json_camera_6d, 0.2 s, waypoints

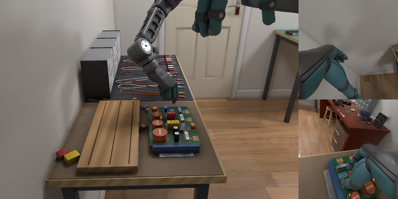R 79 -2 963, 14 79 60, 75 31 -59, 17, tips 15 25 124, 15 68 126, 7 44 74, -10 41 66. L 118 -107 326, 1 89 45, 90 -20 38, 96, tips 15 12 123, 21 -106 124, 4 -106 125, -13 -107 122. Base. Camera 514, -1 -89 -45
{"right": {"position": [0.079, -0.002, 0.963], "rotation": [0.652, -0.525, 0.548, 0.746, 0.315, -0.586], "gripper": 0.017, "thumb": [0.015, 0.025, 0.124], "index": [0.015, 0.068, 0.126], "middle": [0.007, 0.044, 0.074], "ring": [-0.010, 0.041, 0.066]}, "left": {"position": [0.118, -0.107, 0.326], "rotation": [-0.432, -0.406, 0.805, 0.902, -0.205, 0.381], "gripper": 0.096, "thumb": [0.015, 0.012, 0.123], "index": [0.021, -0.106, 0.124], "middle": [0.004, -0.106, 0.125], "ring": [-0.013, -0.107, 0.122]}, "base": [0.000, 0.000, 0.000]}

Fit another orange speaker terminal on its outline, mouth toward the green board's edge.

{"right": {"position": [0.061, -0.004, 0.970], "rotation": [0.853, -0.402, 0.334, 0.496, 0.422, -0.759], "gripper": 0.016, "thumb": [0.014, 0.024, 0.125], "index": [0.015, 0.069, 0.126], "middle": [0.007, 0.044, 0.074], "ring": [-0.010, 0.041, 0.067]}, "left": {"position": [0.119, -0.107, 0.326], "rotation": [-0.432, -0.406, 0.805, 0.902, -0.205, 0.381], "gripper": 0.096, "thumb": [0.015, 0.012, 0.123], "index": [0.021, -0.106, 0.124], "middle": [0.004, -0.106, 0.125], "ring": [-0.013, -0.107, 0.122]}, "base": [0.000, 0.000, 0.000]}
